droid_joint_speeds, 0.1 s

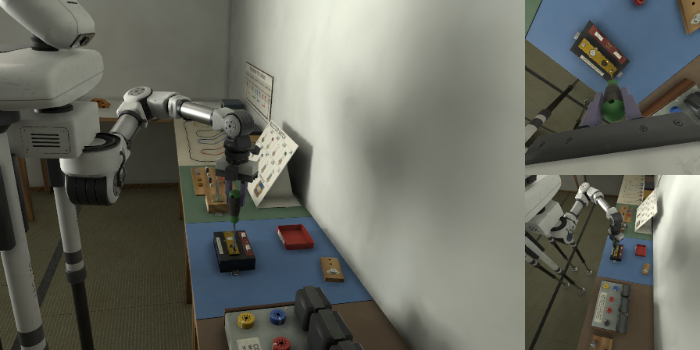R joints -84 108 77 127 68 88 -106, 590 103 226, 1 0 -100, 87 -49 1, 31. Torso joints 661. Base. Camera 491 -907 709, 16 92 -37, 99 -14 7

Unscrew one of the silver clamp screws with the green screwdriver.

[0.02, 0.14, 0.05, 0.01, -0.03, -0.09, -2.07, 0.80, 0.000, 0.000, 0.000, 0.00]
